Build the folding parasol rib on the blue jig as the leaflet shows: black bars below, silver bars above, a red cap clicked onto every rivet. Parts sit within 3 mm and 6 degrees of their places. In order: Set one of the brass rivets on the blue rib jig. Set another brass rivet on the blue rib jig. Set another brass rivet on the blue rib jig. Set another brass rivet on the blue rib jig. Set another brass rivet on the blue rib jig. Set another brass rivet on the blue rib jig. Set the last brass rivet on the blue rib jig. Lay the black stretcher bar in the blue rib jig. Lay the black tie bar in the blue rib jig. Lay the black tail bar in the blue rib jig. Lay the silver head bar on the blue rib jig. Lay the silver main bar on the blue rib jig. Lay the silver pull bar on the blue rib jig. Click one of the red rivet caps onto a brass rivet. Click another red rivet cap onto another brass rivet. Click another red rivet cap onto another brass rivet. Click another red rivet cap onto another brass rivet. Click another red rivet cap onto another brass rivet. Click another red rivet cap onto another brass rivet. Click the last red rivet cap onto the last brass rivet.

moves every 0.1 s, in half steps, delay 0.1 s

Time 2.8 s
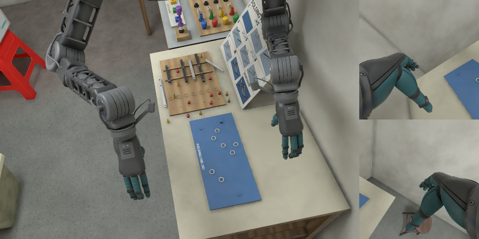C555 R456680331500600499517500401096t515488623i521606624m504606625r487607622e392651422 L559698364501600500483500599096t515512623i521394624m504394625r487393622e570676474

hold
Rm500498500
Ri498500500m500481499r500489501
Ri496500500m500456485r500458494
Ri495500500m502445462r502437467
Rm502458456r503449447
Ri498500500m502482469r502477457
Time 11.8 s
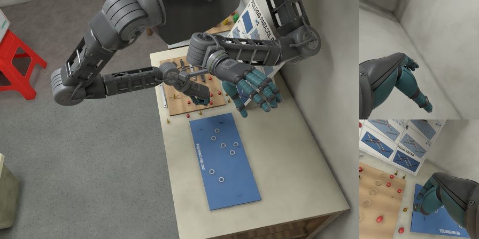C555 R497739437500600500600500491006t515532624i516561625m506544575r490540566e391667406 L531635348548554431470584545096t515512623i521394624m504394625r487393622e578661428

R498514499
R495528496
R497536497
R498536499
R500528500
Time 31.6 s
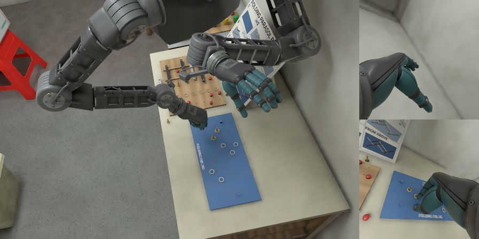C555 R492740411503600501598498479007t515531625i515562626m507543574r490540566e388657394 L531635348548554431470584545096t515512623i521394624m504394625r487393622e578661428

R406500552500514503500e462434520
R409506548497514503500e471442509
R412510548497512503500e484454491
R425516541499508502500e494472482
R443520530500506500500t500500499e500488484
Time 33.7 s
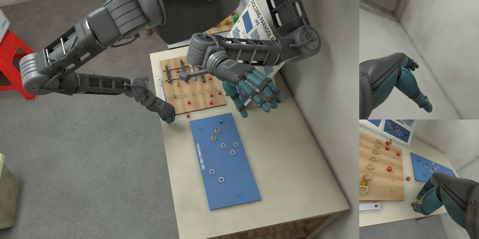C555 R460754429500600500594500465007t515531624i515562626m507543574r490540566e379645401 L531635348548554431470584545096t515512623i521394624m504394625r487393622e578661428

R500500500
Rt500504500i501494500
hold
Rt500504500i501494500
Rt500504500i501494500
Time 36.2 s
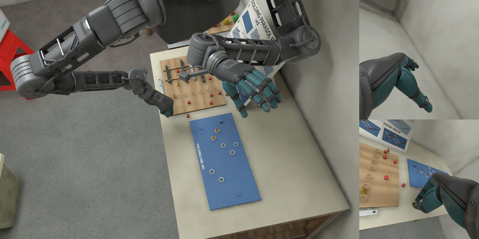C555 R462742428500600500594500465000t515537624i516553626m507543570r490541562e379640393 L531635348548554431470584545096t515512623i521394624m504394625r487393622e578661428

R566480459
R581486451
R591490446
R593494443
R593498443501498498500
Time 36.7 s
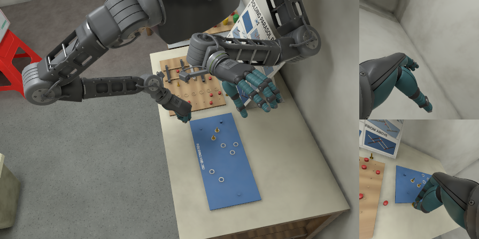C555 R482738416500600500594500465000t515537624i516553626m507543570r490541562e383647393 L531635348548554431470584545096t515512623i521394624m504394625r487393622e578661428

R593500443
R593502443
R592506444498500499500
R588512446
R576520454e561554484
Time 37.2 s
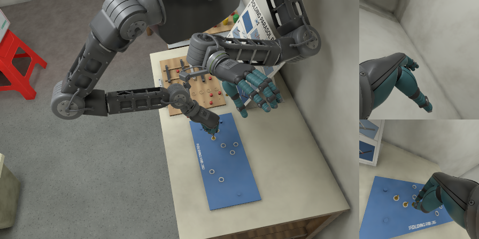C555 R507739400501600499594499466000t515537624i516553626m507543570r490541562e396666392 L531635348549554431470584545096t515512623i521394624m504394625r487393622e578661428

R560526464
R534532479
R514534493
R501530498
R500522500
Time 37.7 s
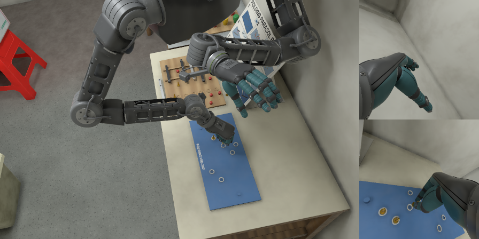C555 R518746394501600499594499466000t515537624i516553626m507543570r490541562e407676390 L531635348548554431470584545096t515512623i521394624m504394625r487393622e578661428

R500516500
R500512500
R500506500
hold
hold
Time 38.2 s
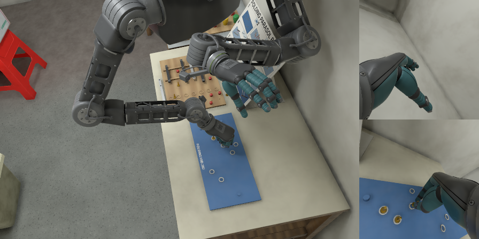C555 R518750394501600499594499465000t515537624i516553626m507543570r490541562e408677391 L531635348548554431470584545096t515512623i521394624m504394625r487393622e578661428

R498504499
R498508499
R500512500
R500512500
R500510500
R500506500t500504499i501496499r500500499
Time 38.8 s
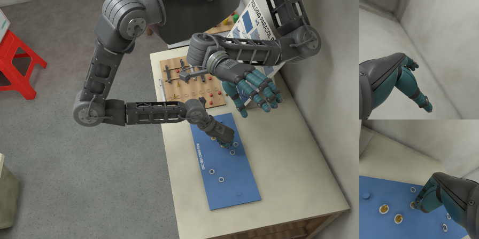C555 R518752394501600499594499465000t515537624i516553626m507543570r490541562e408677392 L531635348548554431470584545096t515512623i521394624m504394625r487393622e578661428

Rt500501500i500499500
Rt500499500i500501500r500500501
Rt500497500i499503500r500500501
R500502500t500495500i499508501
Rt500494500i498514500m500500502r500500501
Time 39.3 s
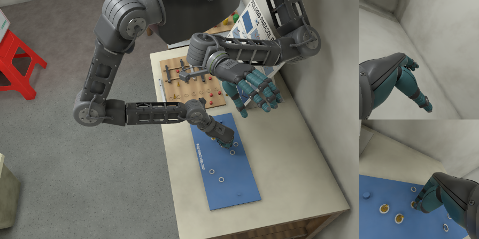C555 R518753394501600499594499465000t515535625i517552626m507543570r490541563e408677392 L531635348548554431470584545096t515512623i521394624m504394625r487393622e578661428

Ri498514500m500500503r500499502
Rt501500500i499507499m500500504r500499503
Rt500502500i500500499
hold
R500496500
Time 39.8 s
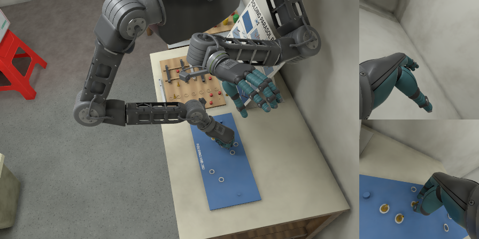C555 R518753394501600499594499465008t515531624i515565626m507543574r490540565e408677392 L531635348548554431470584545096t515512623i521394624m504394625r487393622e578661428

R500484500
R500474500i500499500
R500470500
R498476499
R500486500
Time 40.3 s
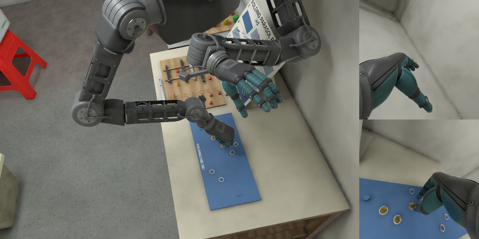C555 R518748394501600499594499465006t515532625i515562626m507543574r490540566e407676391 L531635348548554431470584545096t515512623i521394624m504394625r487393622e578661428

hold
hold
hold
R501486511500498500500
R504474527500492500500
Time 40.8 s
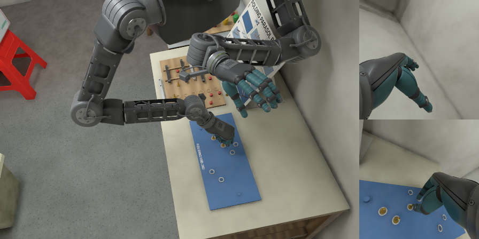C555 R518746394501600499594499466006t515532625i515562626m507543574r490540566e407676391 L531635348548554431470584545096t515512623i521394624m504394625r487393622e578661428

R508474552500484500500
R513480574500476500500
R517486594500470500500
R518490602500466500500
R517494606502464501500e530522507
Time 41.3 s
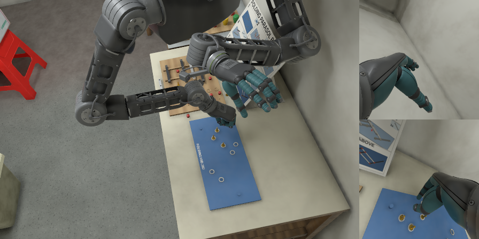C555 R521741412501600499599499485006t515532625i515562626m507543574r490540566e409678393 L531635348548554431470584545096t515512623i521394624m504394625r487393622e578661428

R517496606502464501500
R518498605500464500500
R517502606500464500500
R517504604502464501500
R517508601502464501500
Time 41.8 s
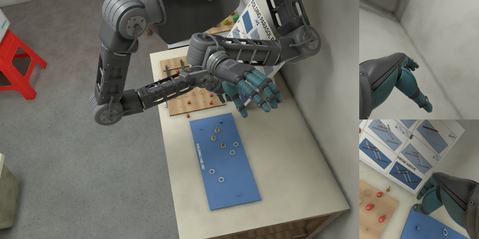C555 R525741441501600499598500519006t515532625i515562626m507543574r490540566e419685397 L531635348549554431470584545096t515512623i521394624m504394625r487393622e578661428

R514514588500470500500
R511518570500476500500
R506522545503484500500
R505526525503490500500
R501526508
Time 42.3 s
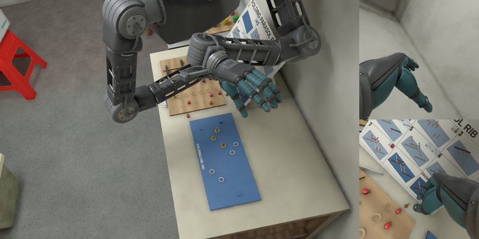C555 R528745460500600500591500540006t515532625i515562626m507543574r490540566e429691403 L531635348549554431470584545096t515512623i521394624m504394625r487393622e578661428

R500520503
R500516500
R500512500
hold
hold
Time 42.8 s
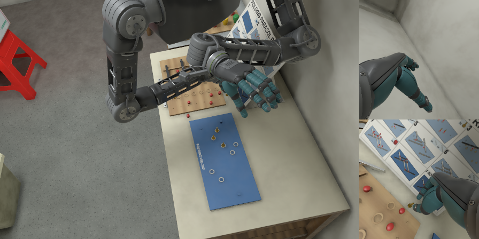C555 R528750461500600500591500541006t515532625i515562626m507543574r490540566e431691403 L531635348548554431470584545096t515512623i521394624m504394625r487393622e578661428

hold
R499506502
R498514506
R498518506
R499518504
R499516502
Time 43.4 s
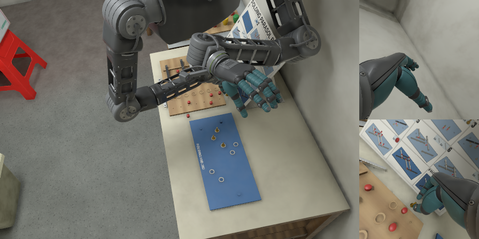C555 R528753462500600500591500541006t515532625i515562626m507543574r490540566e430691404 L531635348548554431470584545096t515512623i521394624m504394625r487393622e578661428

R500512500
R502506501
hold
R500500500
Rt500505500i501495500
hold
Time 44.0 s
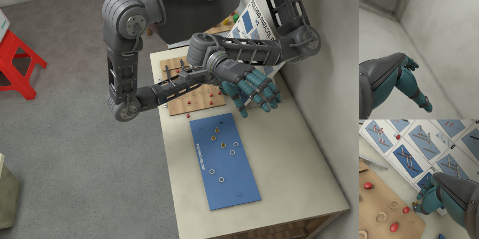C555 R528755462500600500591500541006t515532625i515562626m507543574r490540566e431691405 L531635348548554431470584545096t515512623i521394624m504394625r487393622e578661428

Rt500505500i501494500
Rt500505500i500494500
Rt500505500i500495500
Rt500505500i501495500
Rt501504498i501495498
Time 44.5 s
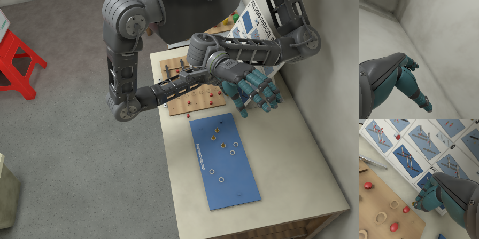C555 R528755462500600500591500541000t515538625i516555626m507543574r490540566e431691404 L531635348548554431470584545096t515512623i521394624m504394625r487393622e578661428

Ri501495498m500500498r500501498
Ri500497498m500500497r500500497
R500492500i500499499r500500497
R500484500i500500499m500500497r500500498
R500474500
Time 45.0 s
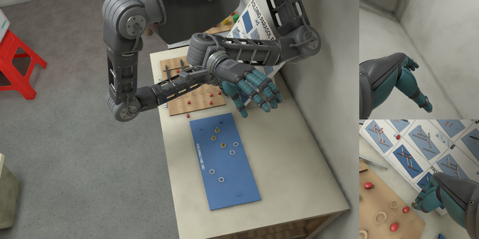C555 R528755462500600500591500541000t515536625i517551625m507543571r490540563e431691404 L531635348548554431470584545096t515512623i521394624m504394625r487393622e578661428

R500466500e499500492
R500464500e499500492
R500468500e498498496
R500476500e498498499
R500484500
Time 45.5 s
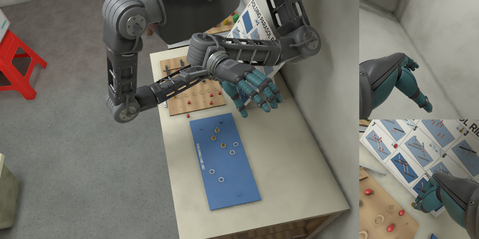C555 R528746462500600500591500541000t515536625i517551625m507543569r490541562e430691403 L531635348548554431470584545096t515512623i521394624m504394625r487393622e578661428

R501492498
hold
hold
hold
R499488489500502500500
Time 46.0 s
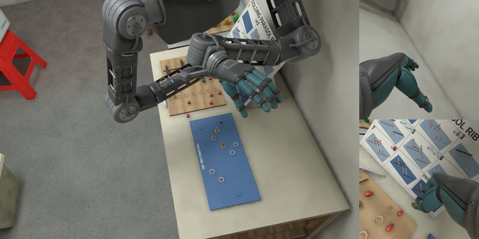C555 R528744462500600500591500541000t515536625i517551625m507543569r490541562e430691403 L531635348548554431470584545096t515512623i521394624m504394625r487393622e578661428

R501476472500504500500
R503474444500506500500
R504478422499510502500
R504486403499514502500
R503492395500518500500
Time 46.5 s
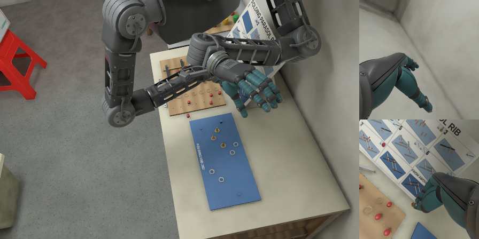C555 R529739448500600500593500536000t515536625i517551625m507543569r490541562e428689397 L531635348548554431470584545096t515512623i521394624m504394625r487393622e578661428

R504498390500520500500
R504500390499522502500
R505502392499522502500
R505504392500520500500e485474459
R504508390498518499500e489472457
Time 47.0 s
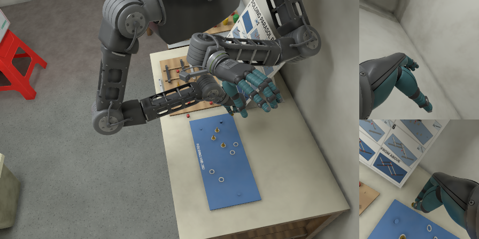C555 R530738419499600500599501517000t515536625i517551625m507543569r490541562e422682386 L531635348548554431470584545096t515512623i521394624m504394625r487393622e578661428

R503512395497514500500
R501520412499510502500
R503526432500508500500
R502532460
R500536484
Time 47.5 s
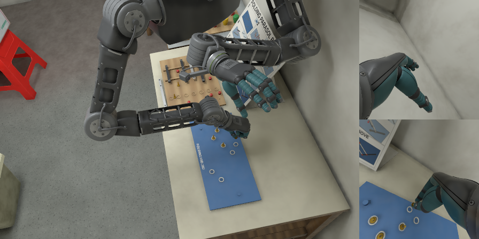C555 R531743395499600499600501506000t515536625i517551625m507543569r490541562e421677377 L531635348548554431470584545096t515512623i521394624m504394625r487393622e578661428

R501530498
R500524500
R500516500
R500512500
hold
